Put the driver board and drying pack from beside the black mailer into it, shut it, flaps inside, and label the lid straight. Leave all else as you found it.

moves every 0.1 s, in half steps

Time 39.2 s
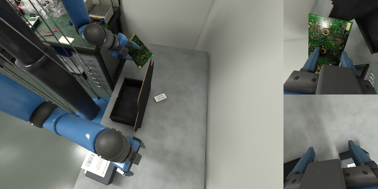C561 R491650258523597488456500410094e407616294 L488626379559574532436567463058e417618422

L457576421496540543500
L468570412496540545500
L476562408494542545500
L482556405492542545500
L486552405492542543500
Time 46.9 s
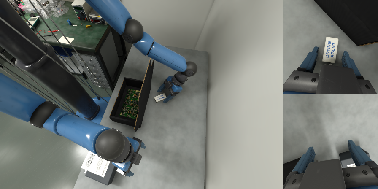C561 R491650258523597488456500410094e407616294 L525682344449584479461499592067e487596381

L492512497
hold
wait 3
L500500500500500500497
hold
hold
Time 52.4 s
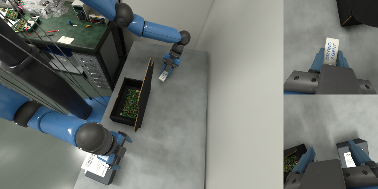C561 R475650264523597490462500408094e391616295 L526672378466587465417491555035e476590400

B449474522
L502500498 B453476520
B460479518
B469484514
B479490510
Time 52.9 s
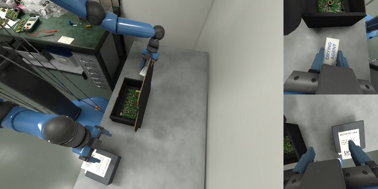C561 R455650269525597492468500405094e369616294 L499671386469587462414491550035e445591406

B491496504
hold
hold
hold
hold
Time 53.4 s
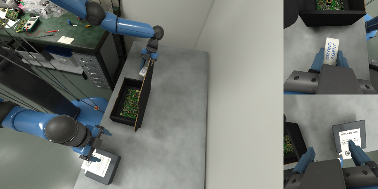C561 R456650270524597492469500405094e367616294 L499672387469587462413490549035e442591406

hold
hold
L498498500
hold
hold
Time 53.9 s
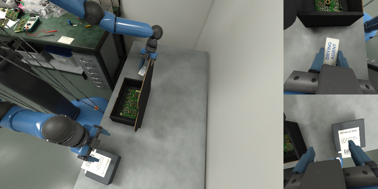C561 R454650270524597492469500405094e367616294 L498671387469587462413491549035e442590406

L498490490496494502500
L493476480492486504500
L484458467488480503500
L474442455484476503500
L467446434484478499500
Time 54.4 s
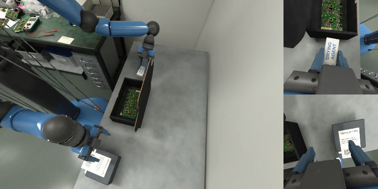C561 R455650270524597492469500405094e367616294 L495663380473583451408492537035e432600406

L464458416486482495500
L463474402490484494500
L467488396494486492500
L473498401500490492500
L478502411506496496500
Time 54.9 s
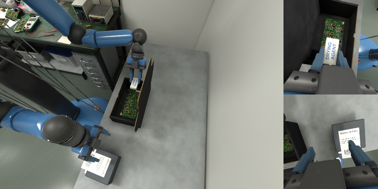C561 R455650269524597492469500405094e367616294 L485657352487582444403501524035e415611398

L485504433508498498500
L494504458506500500500
L497502480
L500500494500500500500
hold
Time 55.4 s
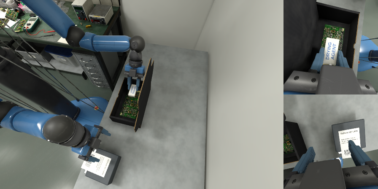C561 R455650270524597492469500405094e367616294 L484658344487584447403500524035e414611394

hold
hold
hold
L498508498
L496520494
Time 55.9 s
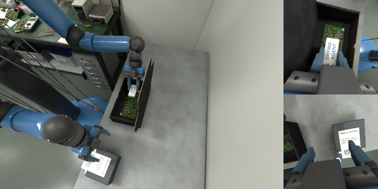C561 R455650270524597492469500405094e367616294 L484658344487584447403500523035e414611394

L493538488
L493554484500502500500
L493560488
L496556492
L498544498
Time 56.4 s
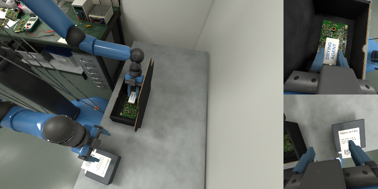C561 R455650270524597492469500405094e367616294 L482674340486584447403499524035e414611393

L500530500
L500518502
L500508500
L500502500
hold
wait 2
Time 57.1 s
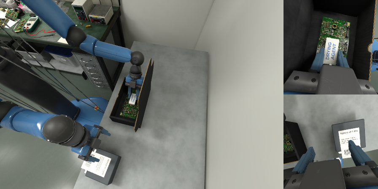C561 R455650270524597492469500405094e367616294 L482677340486584447403500524035e415610392

hold
L498498500
hold
hold
hold
L500500500500500500533
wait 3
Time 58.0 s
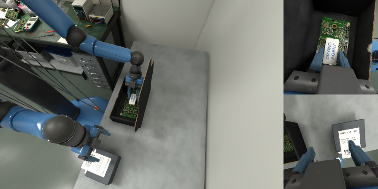C561 R455650270524597492469500405094e367616294 L482677340486584447403500524047e415610392

hold
hold
hold
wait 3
R506498502502492498476 L500490506
R516496505504484496500 L501480512
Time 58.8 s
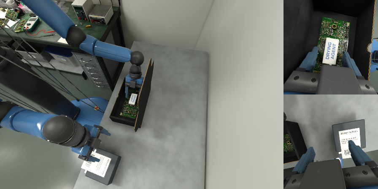C561 R455650270525597493471500404094e367616294 L482676341486584447403500524068e415610392

R528492507506470492500 L505468522
R537488512511456488500 L507454530
R545484514513450485500 L508444536
R545484514513446485500 L512440545498500498500
R545484514513446483500 L519444563492496496500
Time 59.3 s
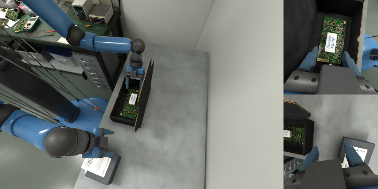C561 R465647273533594511506510401070e373614290 L484665348487584447403500524068e413612396

R545482516513446483500 L526452581488492495500
R543482516513446483500 L532456590486490497500
R541482516513446481500 L538460592484490499500
R539482516515446479500 L544460588486494501500
R537482516515448479500 L550454578488496503500
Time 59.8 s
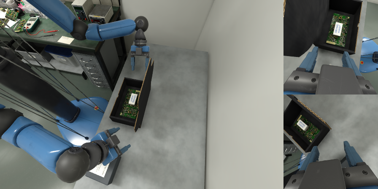C561 R478642277534583544562516423070e385606282 L494651374494576435401506516068e418610407

R537480514513448477500 L562446547486502505500
R535480514513448477500 L569442515484508505500
R533480512513448477500 L562444491486512507500
R529482513513452477500 L547454476490512510500
R523492521511462478500 L526480465494508508500
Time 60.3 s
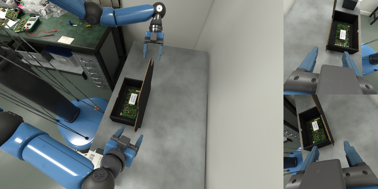C561 R488637281523569569593506464070e401590274 L511637378484566426403501522068e441592412

R519506531509474484500 L504506460496504504500
R510518535504486492500 L492522464
R506524534 L491524470
R505522526 L493520478500500500500
R503514516 L497512488
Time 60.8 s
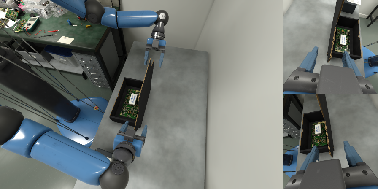C561 R491641289518564575597500476070e409582274 L510641369481564426403500524068e443590408

L498506494
hold
hold
R498500500
R500500500500500500496 L500498500500500500496
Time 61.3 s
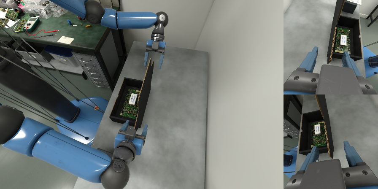C561 R491642290518564575597500476070e409582275 L510642368481564426403500524068e442590407

hold
hold
hold
R498500500500500500496 L498498500500500500496
hold
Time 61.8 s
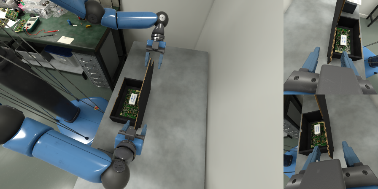C561 R491642290518564575597500476062e409582274 L510642368481564426403500524060e442590407

R498498500500500500496 L500500500500500500496
hold
R500500500500500500496 L500498500500500500496
hold
R500498500500500500496 L498500500500500500496
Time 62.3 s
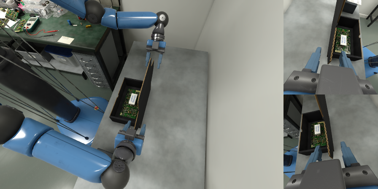C561 R491642290518564575597500476050e409582274 L510642368481564426403499524048e443590407

hold
R500498502498500500496 L500500500500500500496
hold
R498500500500500500496 L500498502500500500496
hold
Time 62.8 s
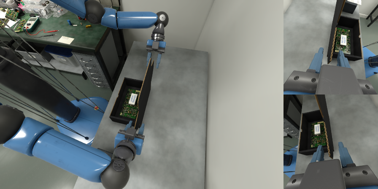C561 R491642290518565574597500476042e409582275 L510642368481564426403499524040e443590407

R500500500500500500496 L498500500500500500496
hold
R500500500500500500496 L500500500500500500496
R498500500 L500498500
R498498500500500500496 L500498500500500498496
